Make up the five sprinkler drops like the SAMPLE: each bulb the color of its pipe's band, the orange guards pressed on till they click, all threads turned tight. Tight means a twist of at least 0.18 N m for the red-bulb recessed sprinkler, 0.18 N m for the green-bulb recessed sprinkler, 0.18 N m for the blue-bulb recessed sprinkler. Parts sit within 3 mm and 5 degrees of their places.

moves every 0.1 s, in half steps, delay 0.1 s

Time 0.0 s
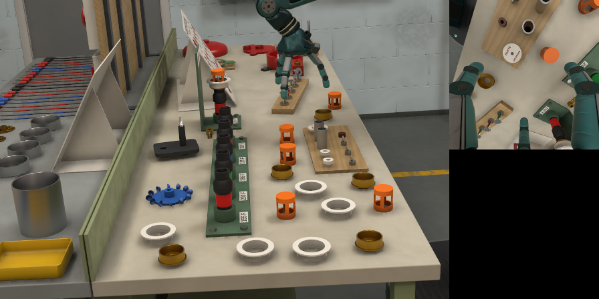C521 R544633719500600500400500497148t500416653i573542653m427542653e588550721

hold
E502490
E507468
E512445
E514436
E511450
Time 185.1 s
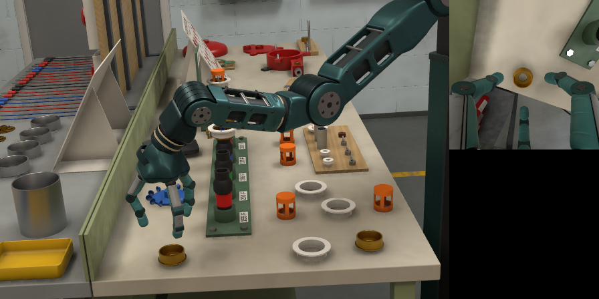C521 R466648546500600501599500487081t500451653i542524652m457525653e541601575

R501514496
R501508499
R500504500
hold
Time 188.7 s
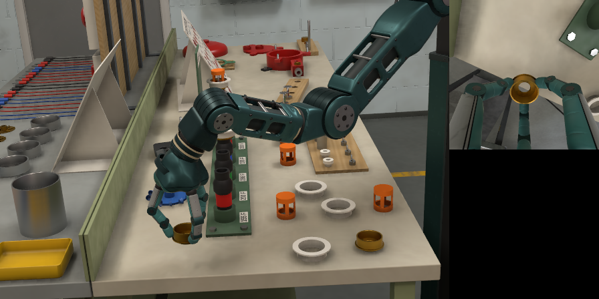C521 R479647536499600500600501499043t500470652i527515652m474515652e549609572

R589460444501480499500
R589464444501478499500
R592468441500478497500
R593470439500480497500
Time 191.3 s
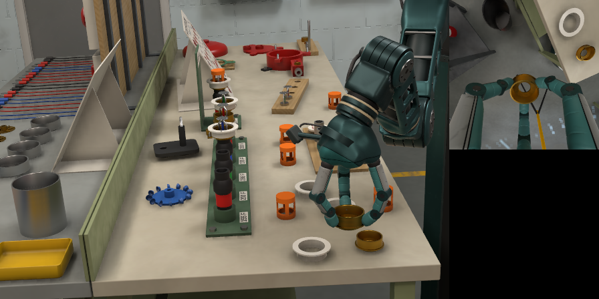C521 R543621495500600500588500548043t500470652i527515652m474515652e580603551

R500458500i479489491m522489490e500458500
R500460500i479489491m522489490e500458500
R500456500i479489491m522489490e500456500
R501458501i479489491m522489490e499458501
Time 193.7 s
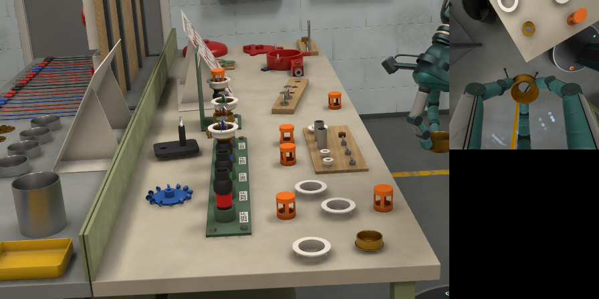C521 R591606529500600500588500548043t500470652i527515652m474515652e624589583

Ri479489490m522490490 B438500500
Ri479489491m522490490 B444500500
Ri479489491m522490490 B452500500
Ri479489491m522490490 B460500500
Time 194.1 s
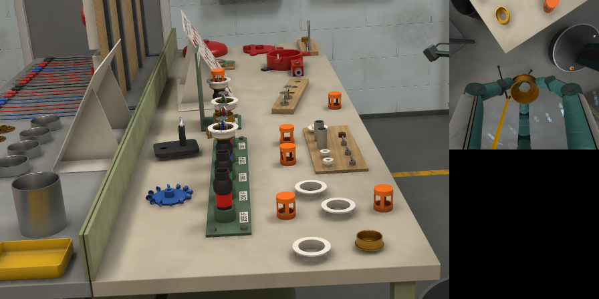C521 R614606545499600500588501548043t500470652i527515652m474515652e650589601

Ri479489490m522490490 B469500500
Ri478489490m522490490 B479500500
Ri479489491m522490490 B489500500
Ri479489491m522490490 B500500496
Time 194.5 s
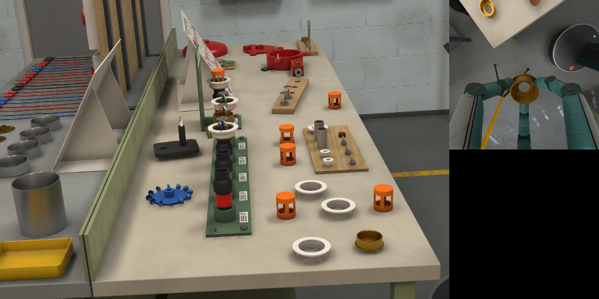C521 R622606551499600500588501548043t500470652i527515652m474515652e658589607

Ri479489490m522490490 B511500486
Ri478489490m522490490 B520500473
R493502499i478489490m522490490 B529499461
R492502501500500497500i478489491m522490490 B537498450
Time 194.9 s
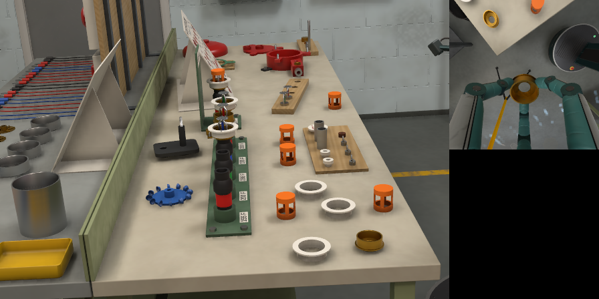C521 R611606551499600500590501543043t500470652i527515652m474515652e652589606

Ri478489491m522490490 B544498440
Ri478489490m522490490 B549497433
Ri478489490m522490490 B553496427
Ri478489490m522490490 B557496423
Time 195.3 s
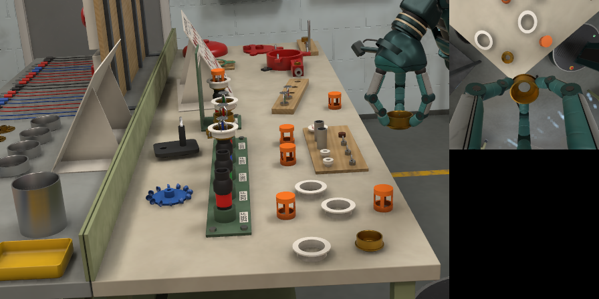C521 R572606560500600500597500526043t500470652i527515652m474515652e625589606

R498498504i478489490m522490490 B559496422
Ri478489490m522490490 B558496422
Ri478489490m522490490 B556496424
Ri478489490m522490490 B553496429
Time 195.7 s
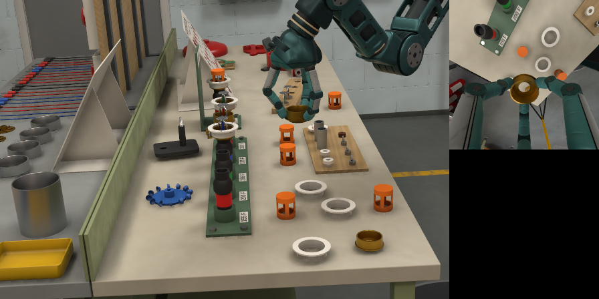C521 R522607584501600500600499500043t500470652i527515652m474515652e581589616

Ri478489490m522490490 B548497435
R504498501i478489490m522490490 B542497444
Ri478489490m523490490 B535498453
R504498498i478489490m523490490 B527498465
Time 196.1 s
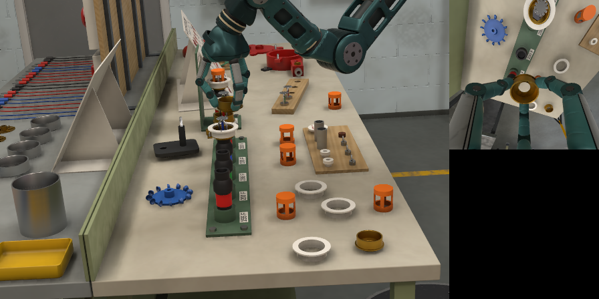C521 R493607607501600500598499483043t500470652i527515652m474515652e557589628

Ri478489490m523490490 B517499478
R506496496502500502500i478489490m523490490 B508499490
Ri478489490m523490490
Ri478489490m523491490
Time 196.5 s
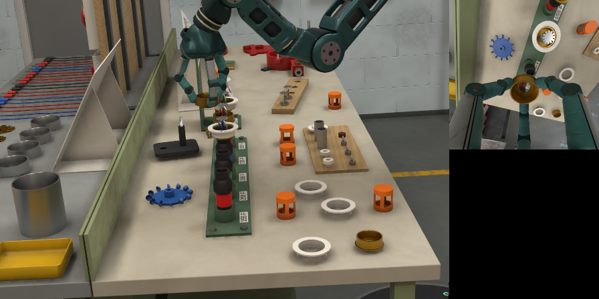C521 R487606613500600500598500479043t500470652i527515652m474515652e551589631

Ri478489490m523491490
Ri478489490m523491490
Ri478489490m523491490
Ri478489490m523491490
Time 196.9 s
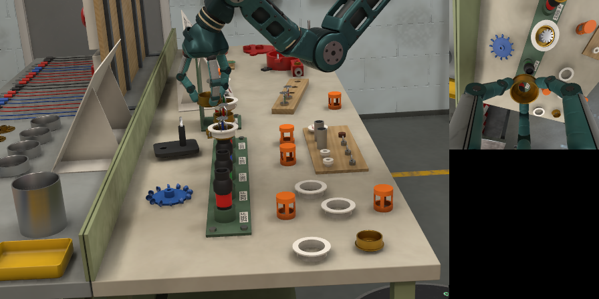C521 R487606613500600500598500479043t500470652i527515652m474515652e551589631

Ri478489490m523491490
R502498498i478489490m523491490
Ri478489490m523491490
Ri478489490m523491490
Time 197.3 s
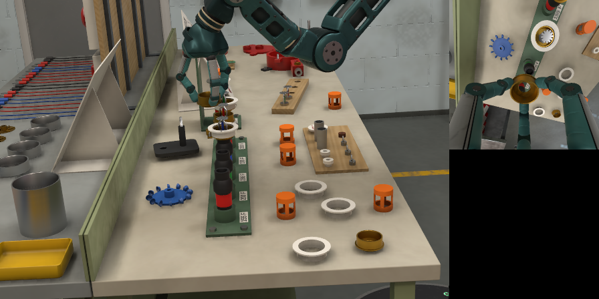C521 R487606613500600500598500479043t500470652i527515652m474515652e551589631

R500502494500498500500i478489490m523491490 B500500500
R505510474500494500500i478489490m523491490
R512518451500490500500i478489490m523491490
R517526425500486500500i478489490m523491490
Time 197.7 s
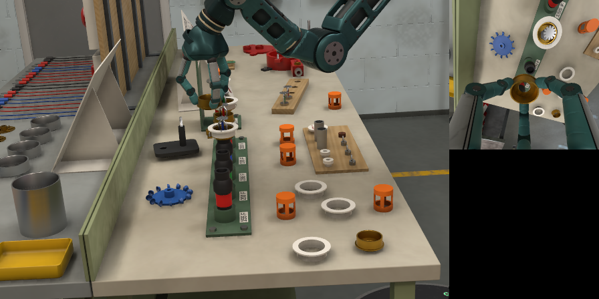C521 R488608608500600500598500482043t500470652i527515652m474515652e553589629

R518530411500482500500i478489490m523491490
R520532409500480500500i478489490m523491490
R518528417498482500500i478489490m523491490
R515522437498486500500i478489490m523491490
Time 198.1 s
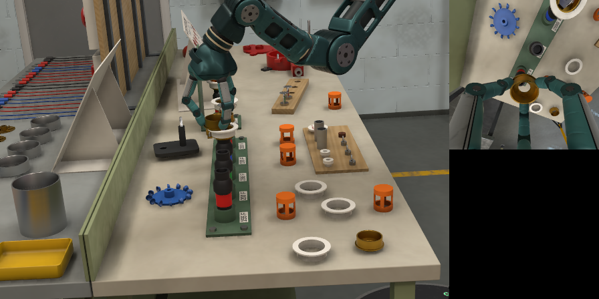C521 R492615589500600501600500496043t500470652i527515652m474515652e557589622

R510514456498490500500i478489490m523491490
R505508472i478489490m523491490
R503504484500496500500i478489490m523491490
R502502492i478489490m523491490
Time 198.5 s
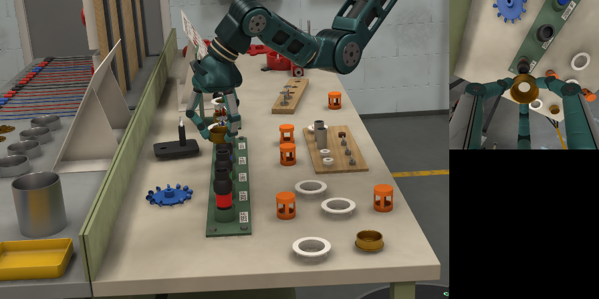C521 R493617582500600500600500501043t500470652i527515652m474515652e558588619

R502502496i478489490m523491490
Ri478489490m523491490
Ri478489490m523491490
Ri478489490m523491490
Ri478489490m523491490
Ri478489490m523491490
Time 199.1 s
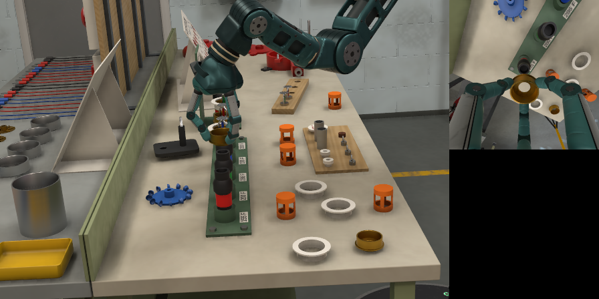C521 R494617581500600500600500501043t500470652i527515652m474515652e558588619

Ri478489490m523491490
Ri478490490m523491490
Ri478490490m523491490
R498506502i478490490m523491490
R494526508i478490490m523491490
R491546512i478490490m523491490
R493560512i478490490m523491490
R496560508i478490490m523492490
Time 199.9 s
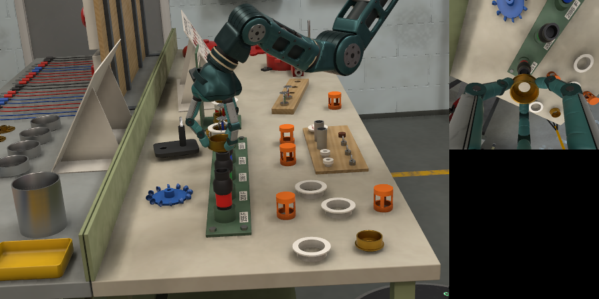C521 R492624583500600501600500501043t500470652i527515652m474515652e559590621

R498550504i478490490m523492490
R498534502i478490490m523492490
R500526500i478490490m523492490
R500518500i478490490m523492490
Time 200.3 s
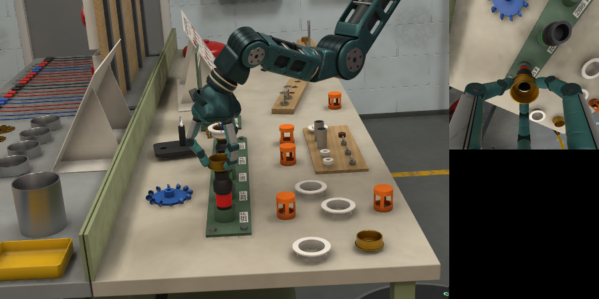C521 R492634584501600500600499501043t500470652i527515652m474515652e560592623

Ri478490490m523492490
Ri478490490m523492490
Ri478490490m523492490
Ri478490490m523492490
Rt500509497i486494495m515495495
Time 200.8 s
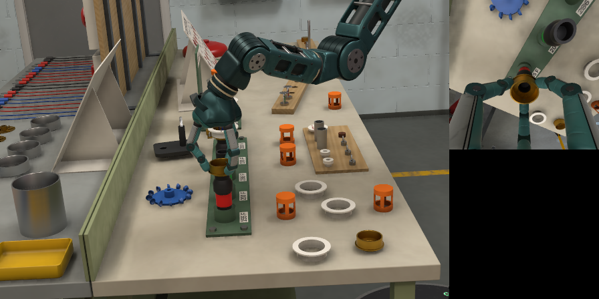C521 R492635584500600500600500501045t500470652i527516652m474515652e561592623

Rt500502499i497499499m503499499
R500504500t500499500i501500500m499500500
R500504500500500500500t500499500i501501500m499501500
Rt500498500i501501500m499501500
Rt500498500i502501500m498501500
Rt500494500i505503500m494503500
Ri505503500m494504500
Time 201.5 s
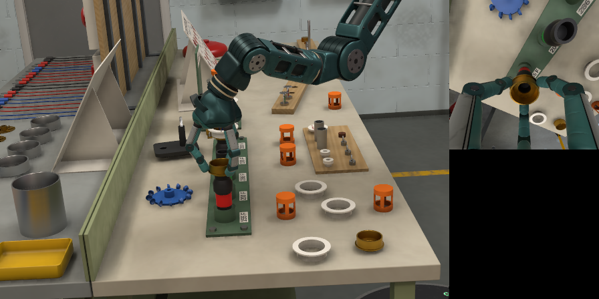C521 R492636584500600500600500501050t500467652i530517652m471517652e561593623

Ri503502500
Rm499501500
R500496500
R500488500
R500480500
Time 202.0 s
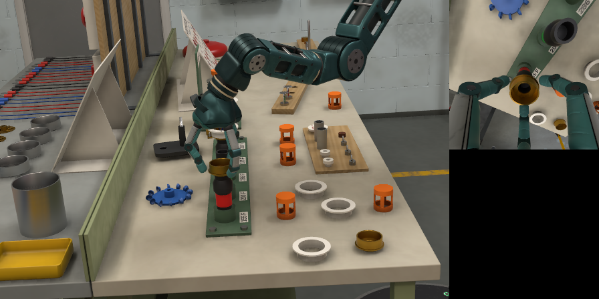C521 R492636584500600500600500501060t500462652i533519652m466519653e561593623

R500474500
R502468504
R503458516500504500500
R508454538500508500500
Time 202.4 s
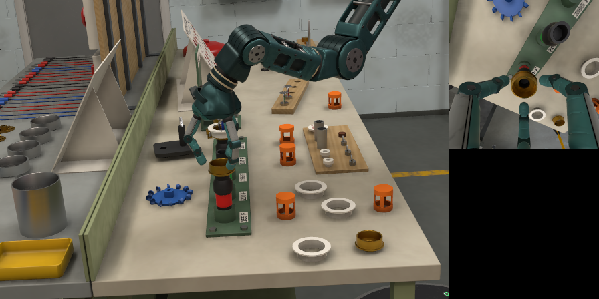C521 R492629584500600500600500501060t500462652i533519652m467519653e560592623

R517456569500514500500
R524462593500520500500
R527472605500522498500
R527482607500524498500
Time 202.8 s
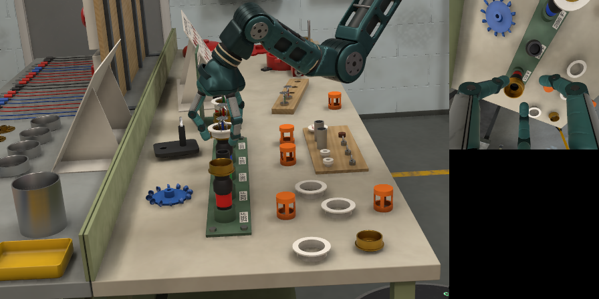C521 R496620600499600499599501490060t500462652i533519652m467519653e562597630

R527492609502524498500
R527496609502524498500
R527498609502524498500
R527500611502524498500
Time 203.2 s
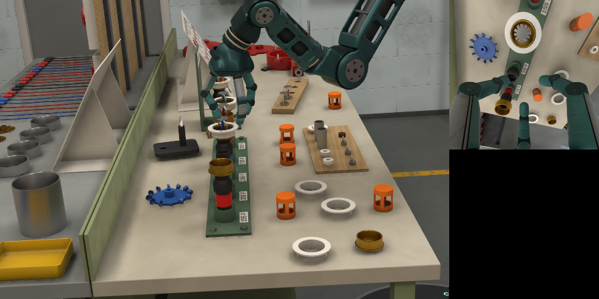C521 R502618622499600499596500473060t500462652i533519652m467519653e566603641

R527502611502522498500
R527504609500522500500
R527506607500524500500
R527506609502524498500
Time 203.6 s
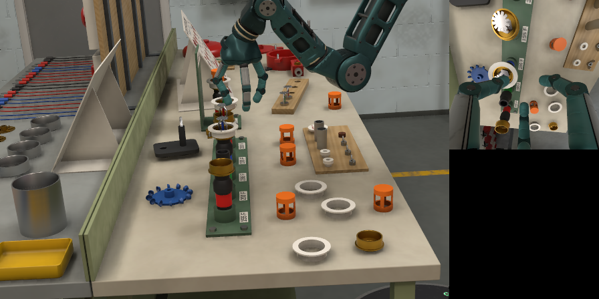C521 R507619646499600499590500457060t500462652i533519652m467519653e570608651

R527508609502524498500
R525508607502524500500
R527510607502524500500
R527510607502522500500
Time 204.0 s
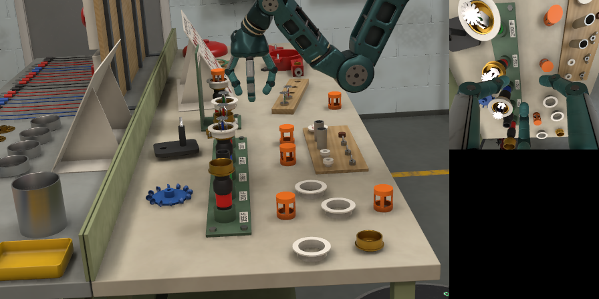C521 R513620669499600499581500441060t500462652i533519652m467519653e574610660

R527512607500522498500
R525512607500522500500
R525512607502524500500
R527514607502524500500
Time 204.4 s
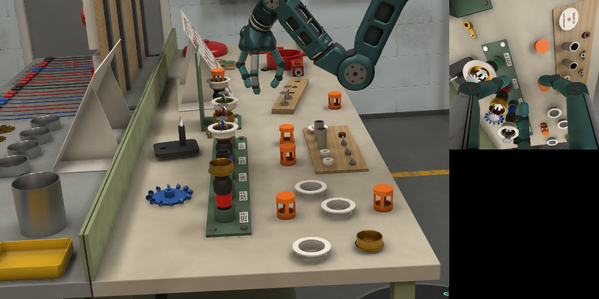C521 R518622689500600499572499430060t500462652i533519652m467519653e577611666

R527514607502524500500
R527514607502522500500
R527514607502522500500
R525516607502522500500
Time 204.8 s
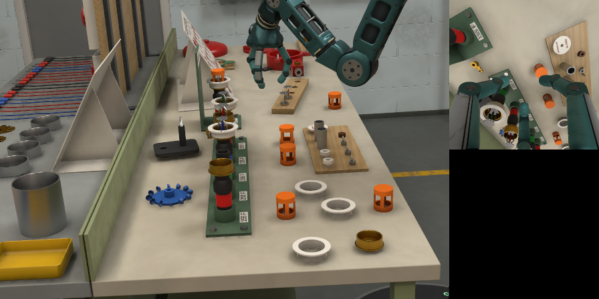C521 R524625712500600499559500419060t500462652i533519652m467519653e579610674

R525516607502524500500
R527518607502524500500
R527518607502524500500
R525520605502522500500
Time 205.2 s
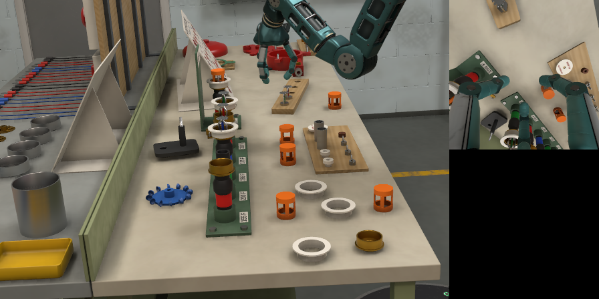C521 R531630738500600499542499409060t500462652i533519652m467519653e579607686

R525520605502522500500
R525520605502522500500
R525522607502524500500
R525524605502524500500
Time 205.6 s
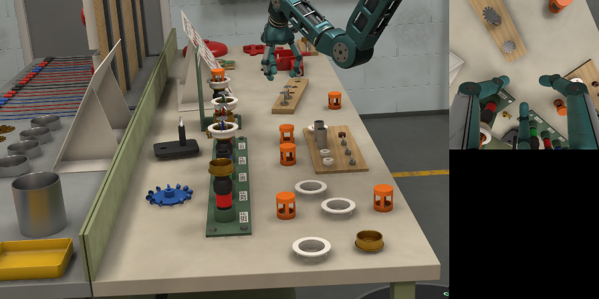C521 R536634760500600499527499404060t500462652i533519652m467519653e579602698

R525526605502522500500
R524528599502522500500
R520528587502520500500
R515526569502514500500
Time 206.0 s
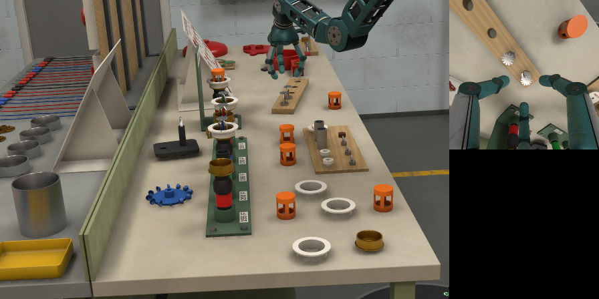C521 R542640782500600499510499401060t500462652i533519652m467519653e577592711

R508520544504510500500
R503514524
R500510510502502500500
R500506504
